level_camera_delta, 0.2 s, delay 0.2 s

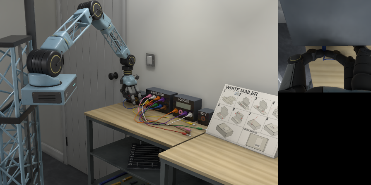R -68 712 2453, 2 100 3, 66 1 -75, 0, tips 0 -13 159, 30 95 176, 0 9 161, -30 95 177. Base. Camera 757, 0 26 97, 100 -1 0

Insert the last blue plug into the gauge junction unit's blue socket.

R513497512501500499501t500508496i500500500m500489493r500500500 B500500500
